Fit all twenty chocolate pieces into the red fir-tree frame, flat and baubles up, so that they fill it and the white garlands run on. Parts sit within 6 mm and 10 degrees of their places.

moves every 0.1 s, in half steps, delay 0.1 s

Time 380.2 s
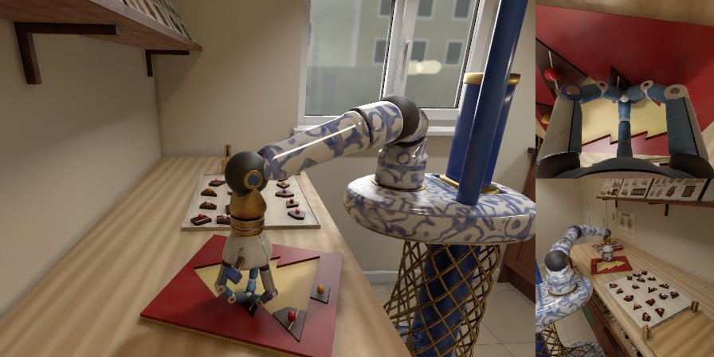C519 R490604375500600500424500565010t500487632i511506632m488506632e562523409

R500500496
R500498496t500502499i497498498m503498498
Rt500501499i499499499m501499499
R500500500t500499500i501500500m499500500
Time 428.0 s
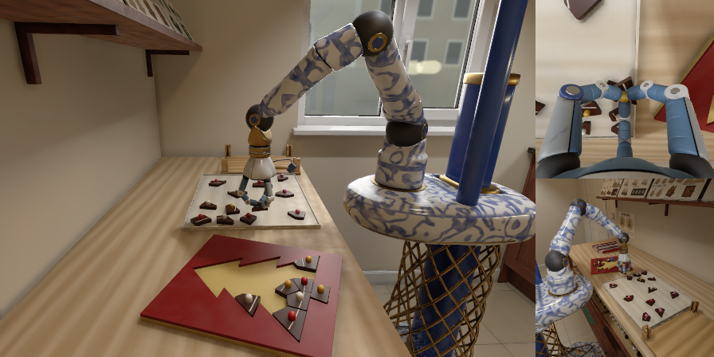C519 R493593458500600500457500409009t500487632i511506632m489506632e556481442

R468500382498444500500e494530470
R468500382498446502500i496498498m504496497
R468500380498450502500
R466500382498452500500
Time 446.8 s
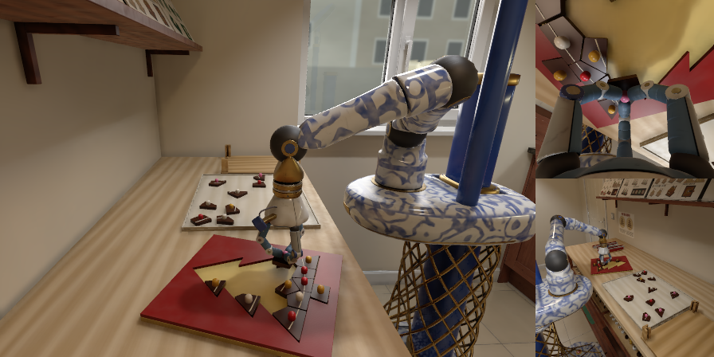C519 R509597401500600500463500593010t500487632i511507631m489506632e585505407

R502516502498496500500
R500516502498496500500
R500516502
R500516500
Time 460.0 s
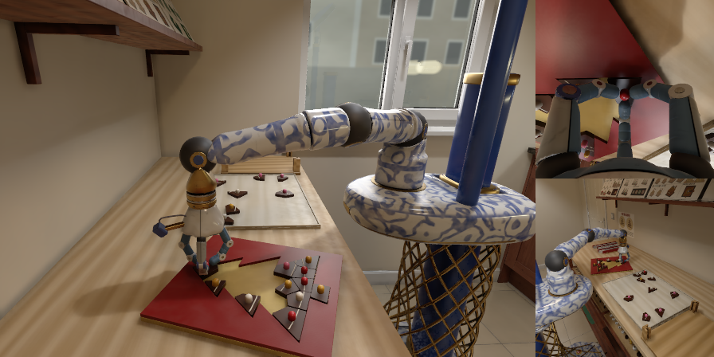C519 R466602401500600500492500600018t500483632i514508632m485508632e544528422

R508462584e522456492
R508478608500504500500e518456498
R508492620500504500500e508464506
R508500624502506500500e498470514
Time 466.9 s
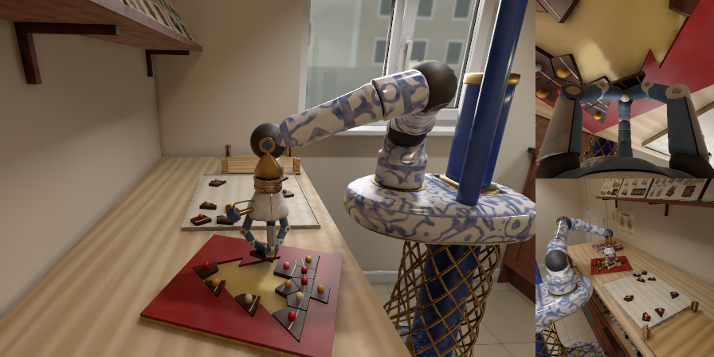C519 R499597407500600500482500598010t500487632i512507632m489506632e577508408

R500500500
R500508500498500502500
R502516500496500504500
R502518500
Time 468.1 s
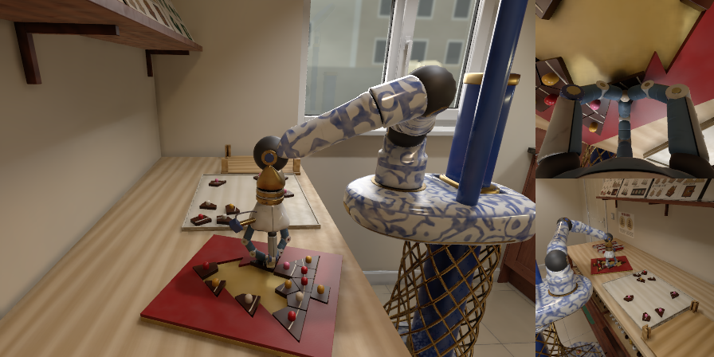C519 R500604407498600498482502598010t500487632i512507632m489506632e576509407

Rt500499500i501500500m499500500
Rt500498500i501500500m499501500
Rt500498500i502501500m498501500
Rt500498500
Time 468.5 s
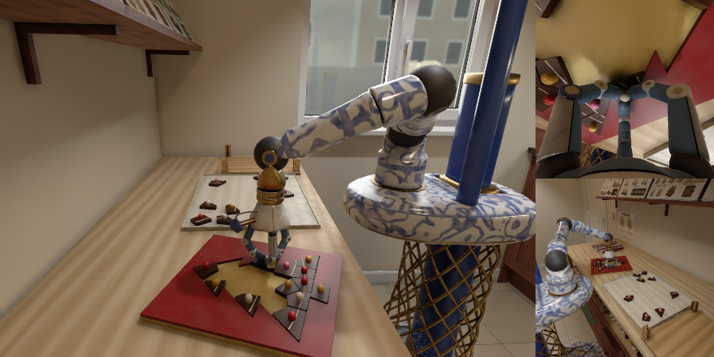C519 R500604407498600498482502598013t500486632i513507632m488507632e576509407

hold
Rt500499500m499501500
Rt500499500m499501500
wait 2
R498472504500496500500t500499500i501501500m499501500e504492502
R492448514500490500500e502476510
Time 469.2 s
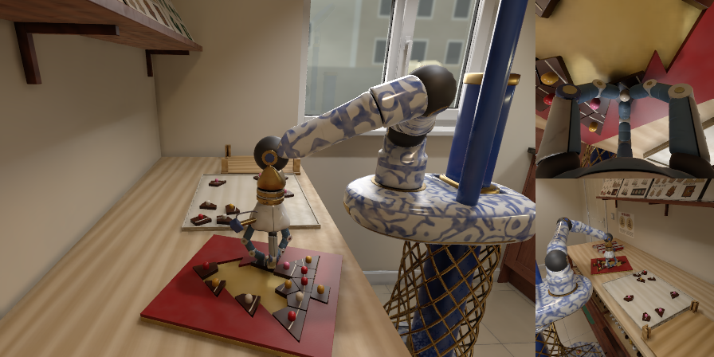C519 R500603407498600498482502598017t500483632i514508632m486508632e576509407

R474452546500478500500t500499500e478472520
R452466580500464500500e452474532
R440482600500454500500e434482540
R438492608502446500500
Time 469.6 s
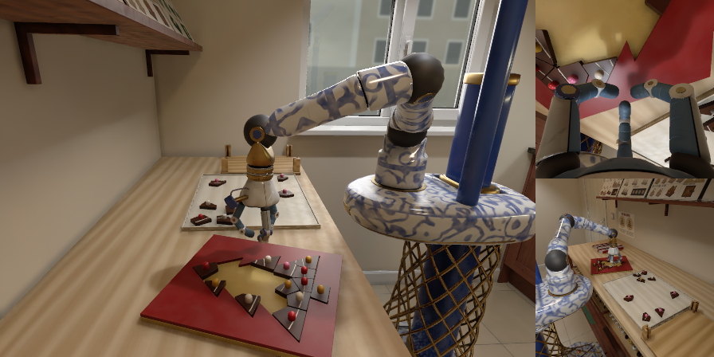C519 R492594420498600498462501592019t500482632i515509632m485509632e572504412

R436498608502440500500
R434500610502438502500
R434500610502436502500e424502560
R436498610500434502500e426508564
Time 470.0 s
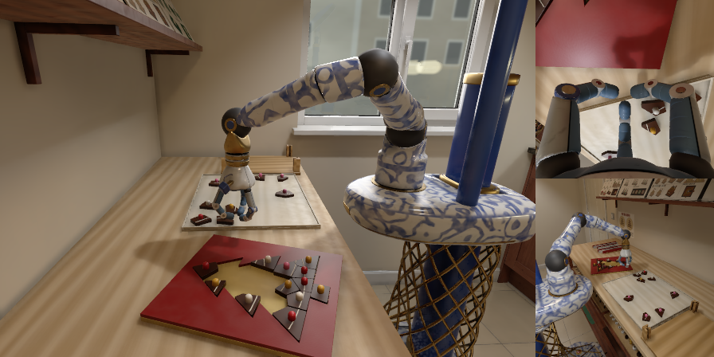C519 R478594445499600499425500566019t500482632i515509632m485509632e554502424

R436500610500436502500e430512570
R436500610502438502500e432516576
R436498606502442502500e436520580
R438498602500448502500e442524582
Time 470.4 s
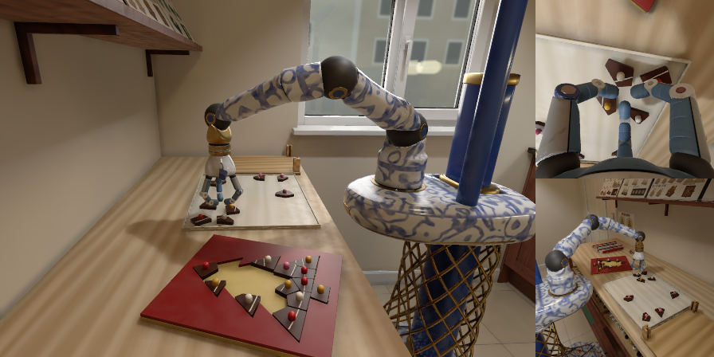C519 R464594469500600500403500523019t500482632i515509632m485509632e538504439

R448502592500458500500
R458504576500470502500
R472512548500482502500
R484520524500490502500
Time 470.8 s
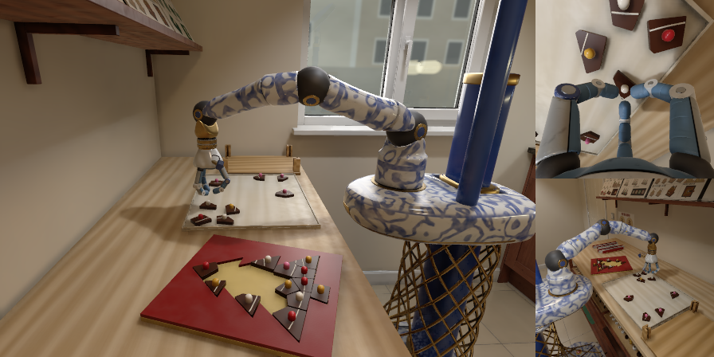C519 R454594488500600500400500495019t500482632i515509632m485509633e527510457

R494516510
hold
hold
hold
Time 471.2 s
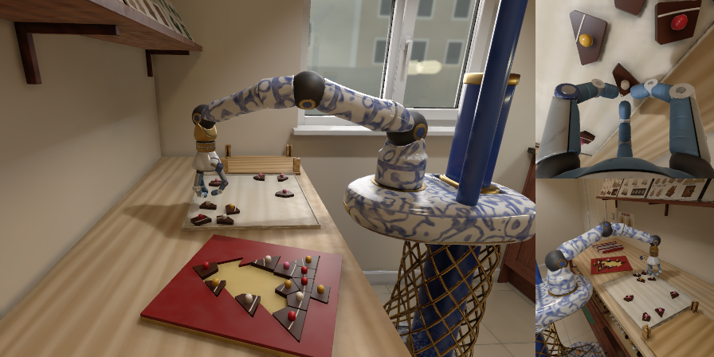C519 R452597490500600500400500491019t500482632i515509632m485509632e525513460

R498514500
R498528500
R500532498
R502526498
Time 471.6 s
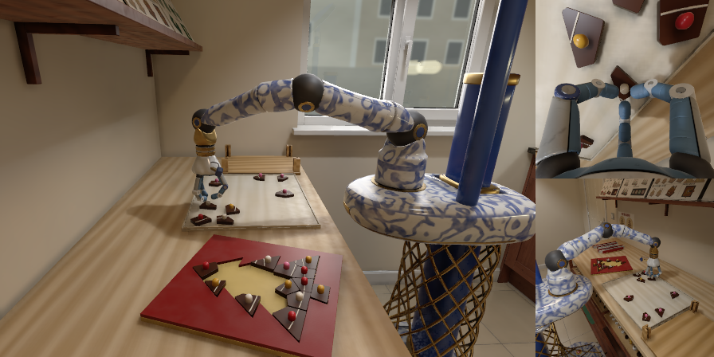C519 R452601490500600500400500492019t500482632i515509632m485509632e524514460

R500516500
R500508500
R500504500
hold
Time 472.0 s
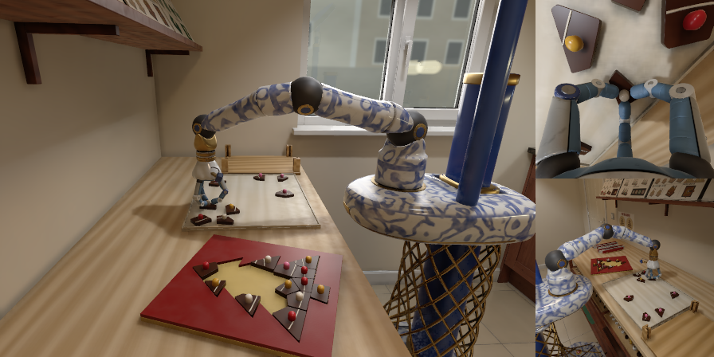C519 R452605490500600500400500492019t500482632i515509632m485509632e524516460

Rt500503500i498499500m502499500
Rt500505500i496498500m504497500
hold
Rt500504500i496498500m504497500
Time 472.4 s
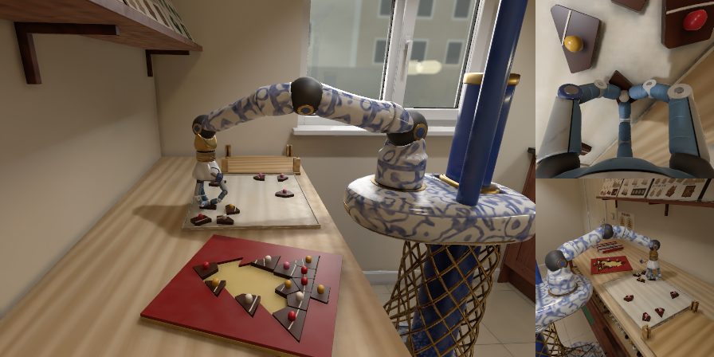C519 R452605490500600500400500492013t500486632i513508632m487507633e524516460

Rt500499500i496498500m500500499
Rt500500499i499499500m501499499
Rt500502498i497498497m504498497
Rt500503498
hold
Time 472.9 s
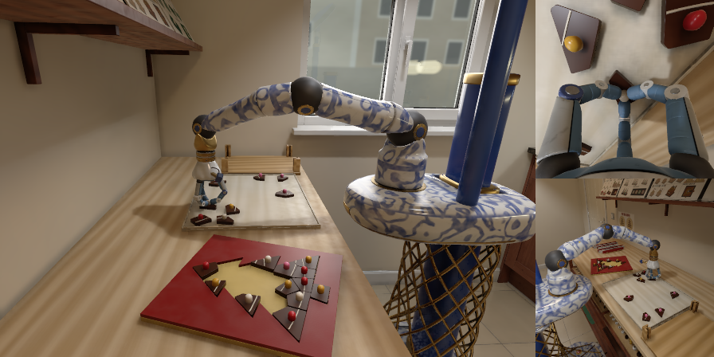C519 R452605490500600500400500492011t500486632i511506632m488507633e524516460

Rm504498498
hold
hold
R502474498500502500500
R506452490500508500500e510478486
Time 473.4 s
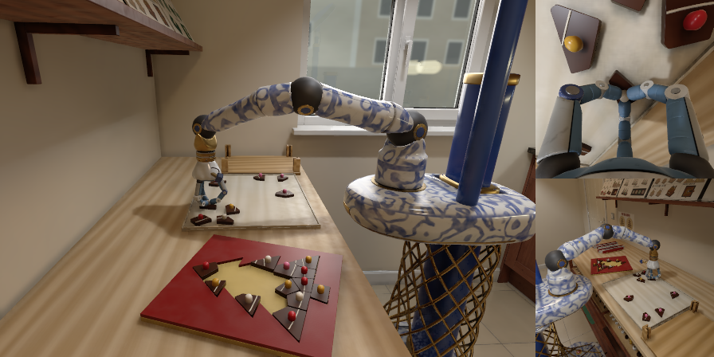C519 R452605490500600500400500492010t500487632i511506632m489507632e524516460

R522450462502518500500
R536458432502528498500
R548474410500538498500
R554490400500544498500t500503499m504497497e552474420
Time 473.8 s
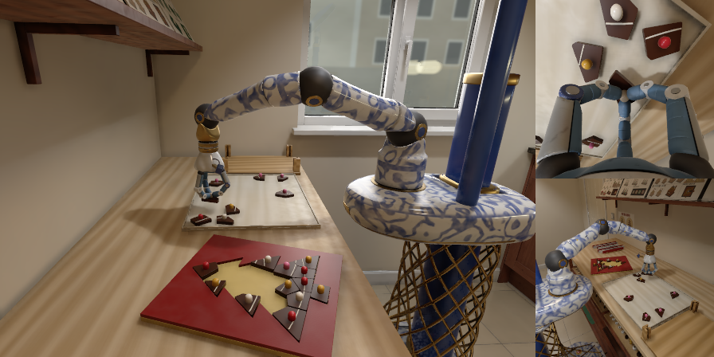C519 R457595482500600500400500505010t500487632i511506632m489507632e529509452

R556498396500550498500i496498498e556484418
R556500396500552498500t500503498i496498497e560488424
R556500398500554498500m505497497e560494430
R554500398500558498500
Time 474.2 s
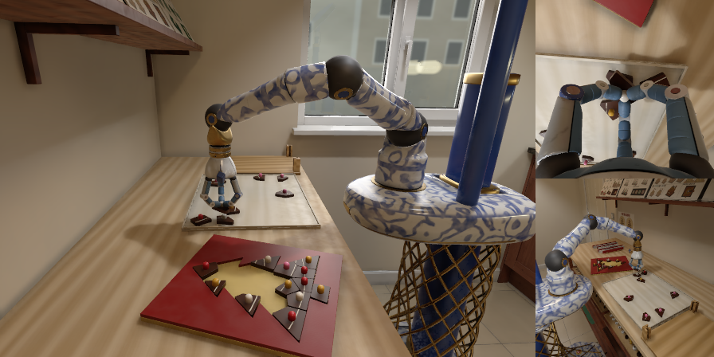C519 R468594459499600500409499541010t500487632i511506632m489506632e542504434

R554500398502558498500
R556500396500558498500
R556500396500558498500e566510446
R554500398500558498500e566514450
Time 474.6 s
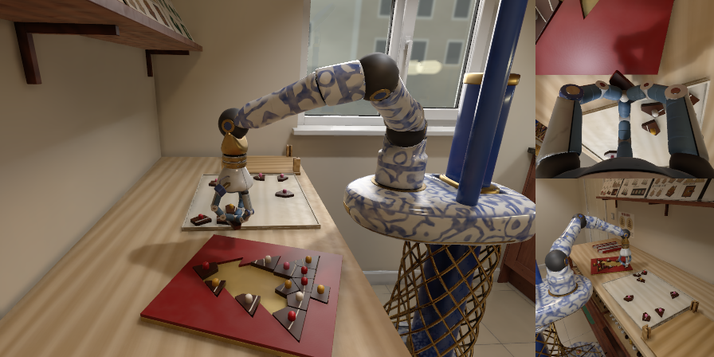C519 R480594436499600500435500576009t500487632i511506631m489506632e556503421

R554500398500556500500e564514456
R554498398500552500500e562514462
R554500402500546498500e556516468
R550502408500540498500e550518474
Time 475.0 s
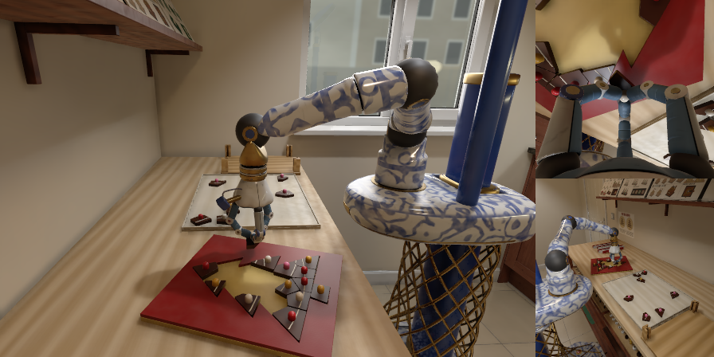C519 R492593412499600500472499596009t500487632i511506631m489506632e571507411

R542500418500532500500e540516480
R536502434500524500500e530514484
R524512456498516500500
R510520478498508500500t500502499i498499499m503497498
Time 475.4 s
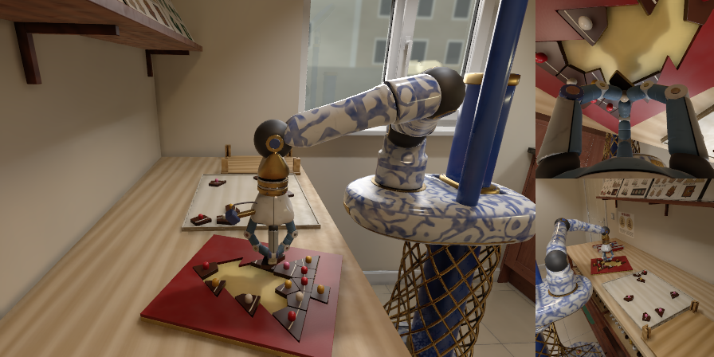C519 R502594394500600501497499600009t500487632i511506631m489506632e581510406

R502514492
hold
hold
hold
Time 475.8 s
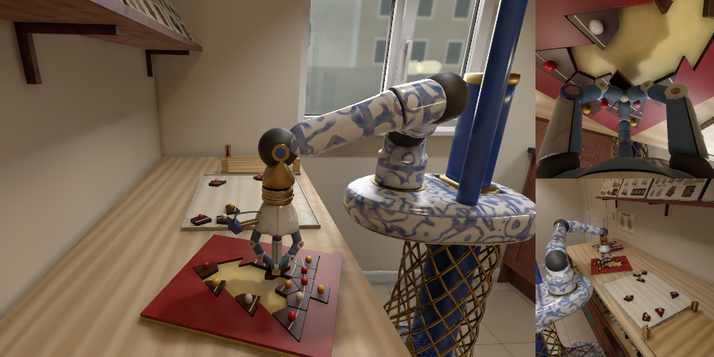C519 R504597391500600500501500600010t500487632i511506632m488506632e581512405

hold
R502508500500498500500
R502516500500496502500
R500518500
R500516500
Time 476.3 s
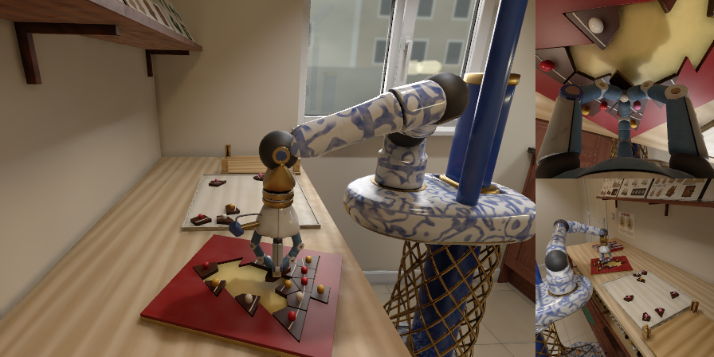C519 R504599391499600500499500600010t500487632i511506632m488506632e581513404

R500516502
R500516502
R502512500
R504506500
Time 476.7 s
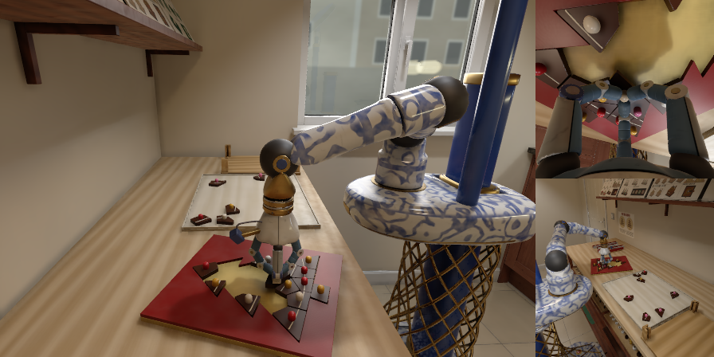C519 R504602391499600500499500600010t500487632i511506632m488506632e581514404

R504502500
R504502502t500502499i498499499m502498498
Rt500501500i499500500m501499500
Rt500499500i501500500m499500500
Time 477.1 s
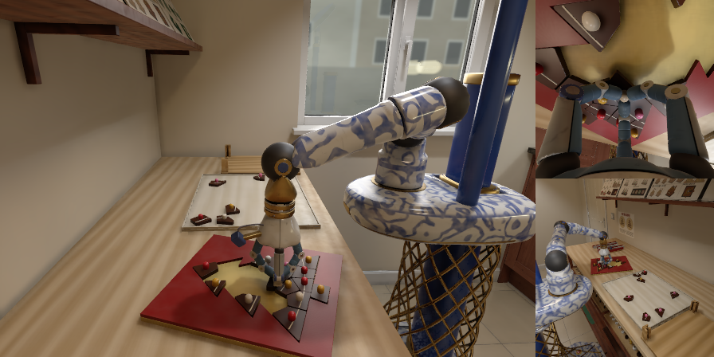C519 R504604391499600500499500600010t500487632i511506632m488506632e582515404

R500498500t500498500i501501500m499501500
Ri502501499m498501499
Rt500498500
Ri502501500m498501500
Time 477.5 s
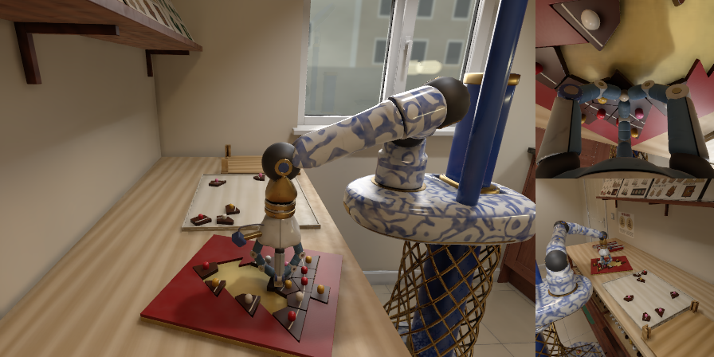C519 R505603391499600500499500600013t500485632i512507632m487507633e582515404

hold
hold
Ri501501501m500501500
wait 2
R498476504500494500500t500499500i501501500m499501500
R494452510500484500500e502476508
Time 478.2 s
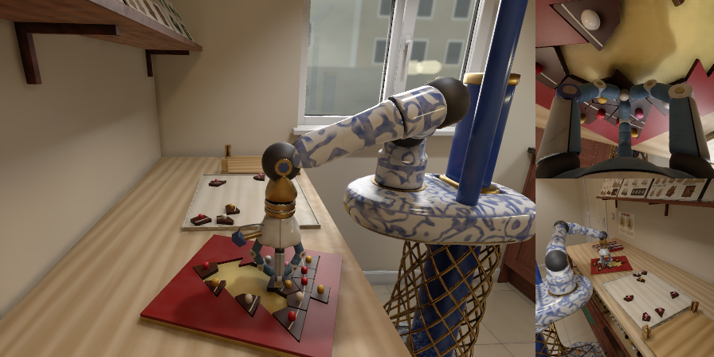C519 R505603391499600500498500600017t500483632i514509632m485508632e582515404

R484454534500464500500t500499500e490470514
R472468556500444500500i501500500e476468520
R466482566500436498500
R468492564502434500500
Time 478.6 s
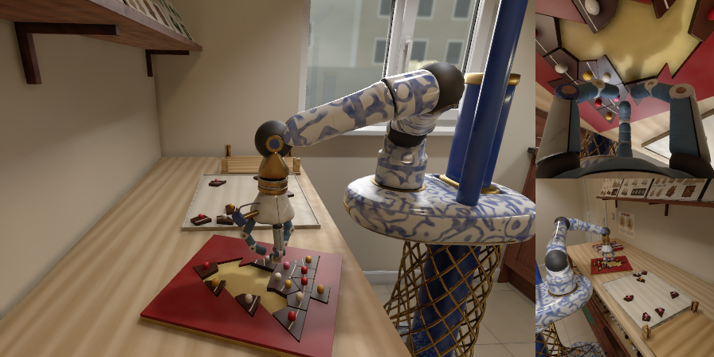C519 R500594400499600500467500594019t500482632i515509632m485509632e579508407

R470496560500434500500
R472498558500434500500e466482522
R474500554500432500500e468486522
R474498552500432500500e468484524
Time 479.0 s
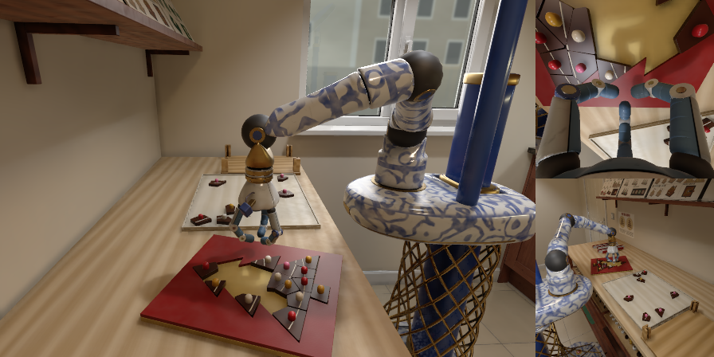C519 R494594414499600500425500566020t500482632i516509632m485509632e571503412

R474498552500434500500
R474500552500434500500
R476500550500434502500
R476498550500434502500
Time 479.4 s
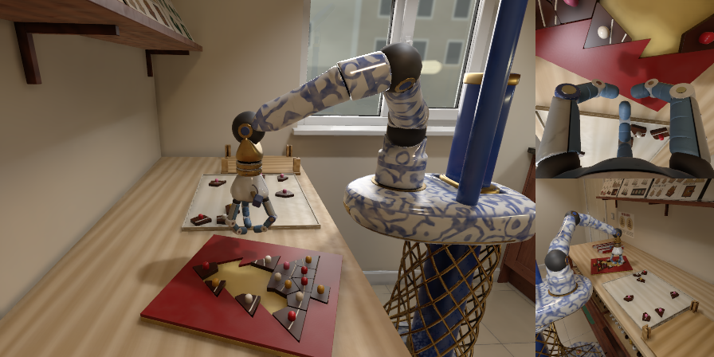C519 R488594425500600500402500521020t500482632i516509632m485509632e564499419

R474498550500434500500e468490530
R472500550500432500500e468494530
R474500552500432500500
R474498554500434500500
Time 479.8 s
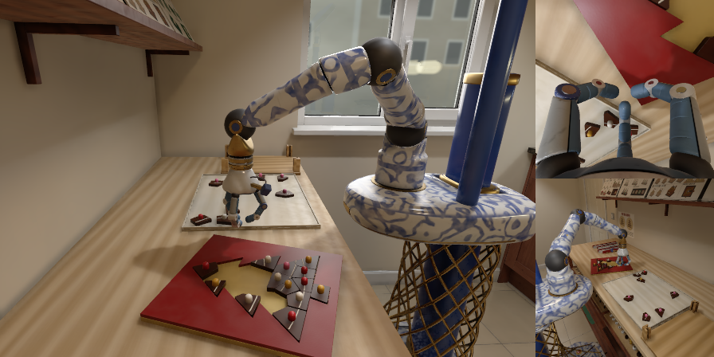C519 R482594437500600500405500470020t500482632i516509632m485509632e556496426

R472498554500434502500
R472500556500434502500
R470500560500434500500e466500540
R468500564500434500500e464504542
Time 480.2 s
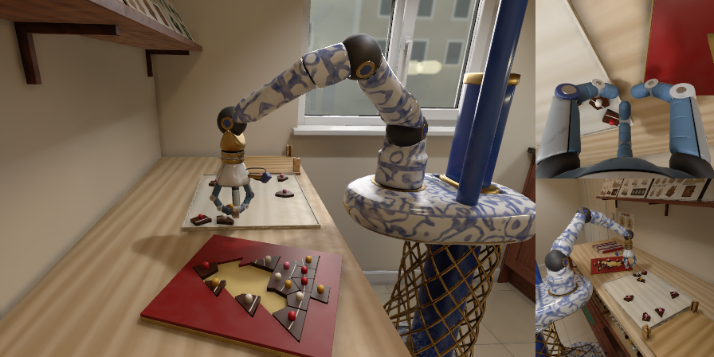C519 R476594449500600500432500427020t500482632i516509632m485509632e549493435

R466500566500438500500e466502546
R470504562500446502500e468504544
R480514542500464502500
R488520522500482500500
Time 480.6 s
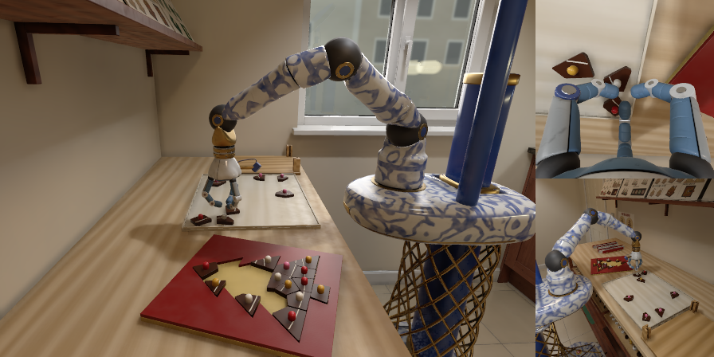C519 R469595463500600500469500405020t500482632i516509632m485509632e541494445

R496514508500494500500
R500506502
hold
hold
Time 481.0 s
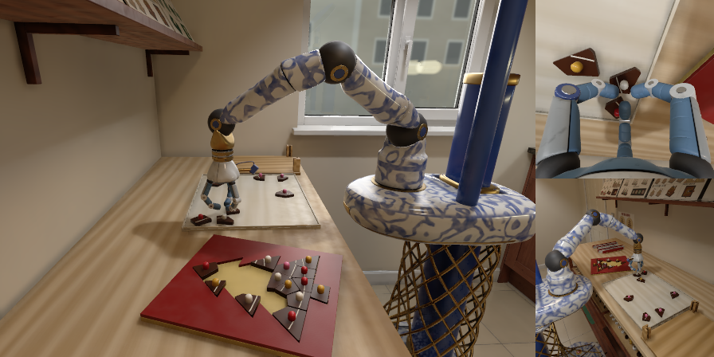C519 R469597465500600500474500403020t500482632i516509632m485509632e538496447

R498514500
R498528500
R498530500
R500526502
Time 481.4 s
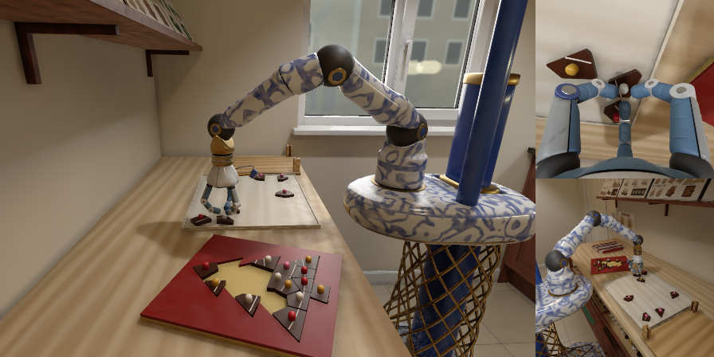C519 R468601465500600500474500404020t500482632i516509632m485509632e537498447

R500518502
R500510500
hold
hold
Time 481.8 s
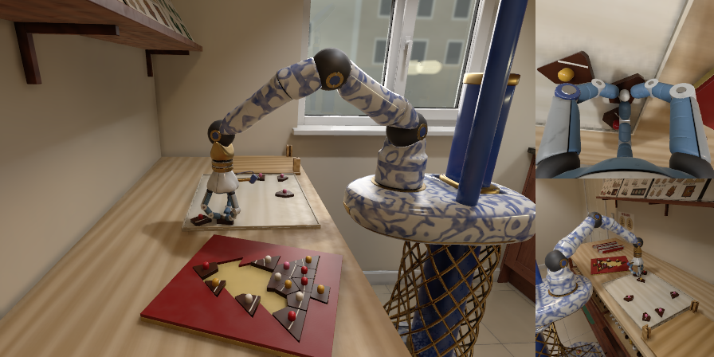C519 R468605465500600500474500404020t500482632i516509632m485509632e536500447

Rt500503500i498499500m502499500
Rt500505500i496498500m504497500
hold
Rt500504500i496498500m504497500
Rt500499500i496497500m501500500
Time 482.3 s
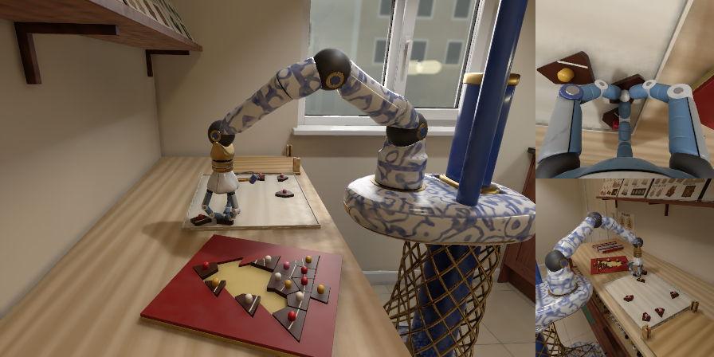C519 R468605465500600500474500404013t500486632i513508633m487507633e536500447

Rt500500499i498499498m502499498
Rt500503497i496498496m505497496
Rt500503498i497499497m504498497
hold
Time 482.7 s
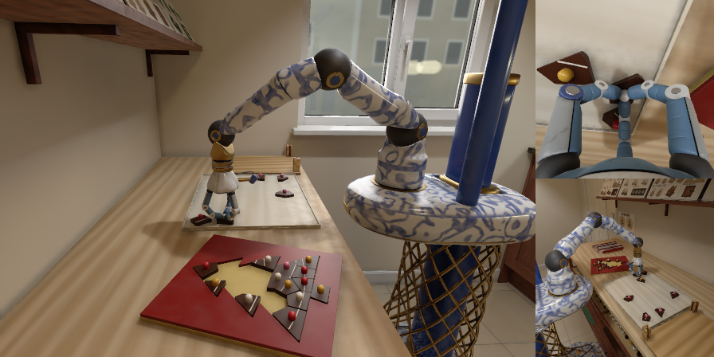C519 R468605465500600500474500404011t500487632i511506632m488507632e536500447

hold
R500474498500506500500
R502448488500518500500
R504448460500538500500e526486470
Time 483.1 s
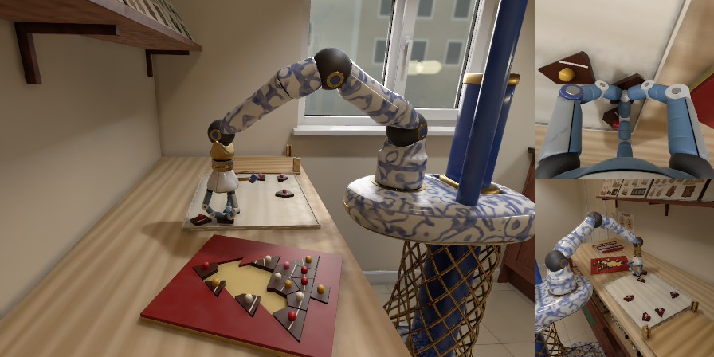C519 R468603465500600500472500404010t500487632i511506632m488507632e537499447

R506462432500558498500e528500454
R506478420502568498500m503498498e526510450
R508490422502570498500i497498498m504497498e524518450
R506496426500570500500t500503498i496498497m504497497e520520456
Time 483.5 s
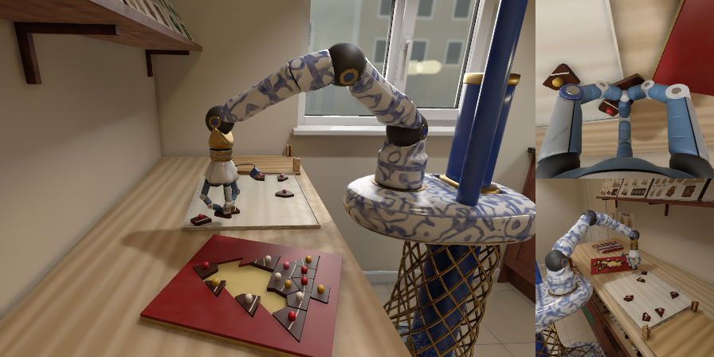C519 R469594452500600500437500422010t500487632i511506632m488507632e543498439

R506500430500570500500e518522460
R506500432500570500500e516524464
R506502432500570500500t500503499i496498498e516524466
R504500432500570500500e514526468
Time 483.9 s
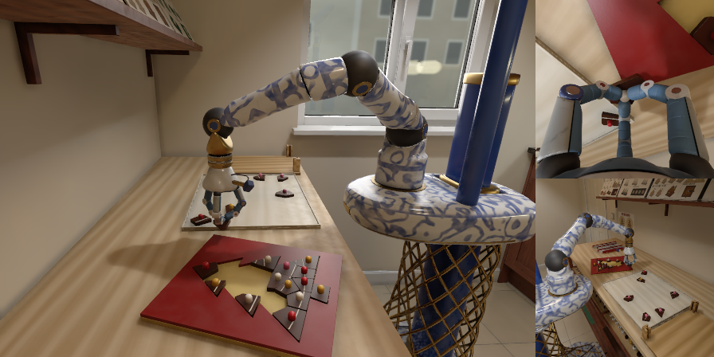C519 R471593435500600501406500466010t500487631i511506631m489506632e547503429

R506500434500570500500e514526470
R506500432498570500500e514526474
R506500430498570500500e512528476
R506500426500570500500
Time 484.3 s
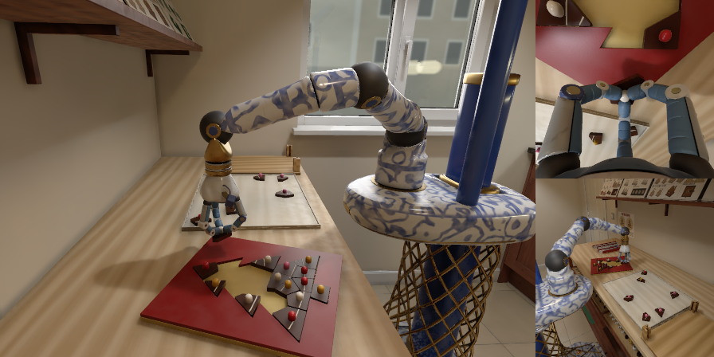C519 R472593420500600500402500519010t500487632i511506632m489506632e550509423

R506500422500568500500
R506500422500564500500
R506502424500556500500
R504512446498538500500
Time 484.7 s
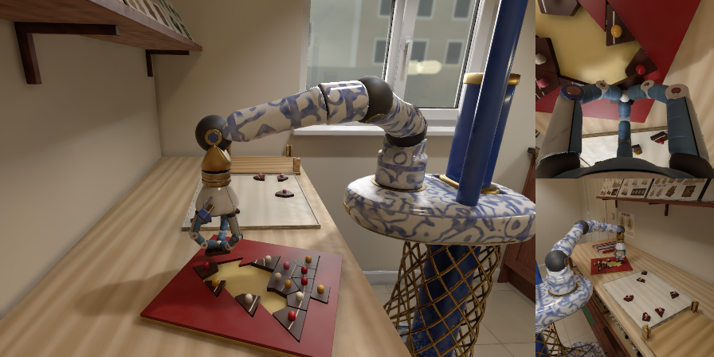C519 R473594403500600501424499565010t500487632i511506632m489506632e552516418

R502520472498520500500
R500514490
hold
hold
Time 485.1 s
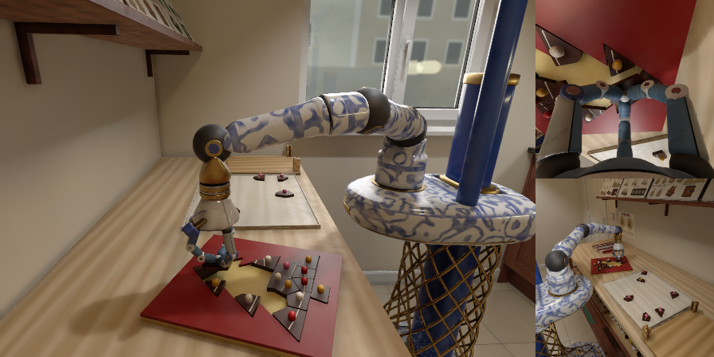C519 R474597395500600500437500578010t500487632i511506632m489506632e551521418

hold
hold
R502510502498504500500
R504520502496506498500
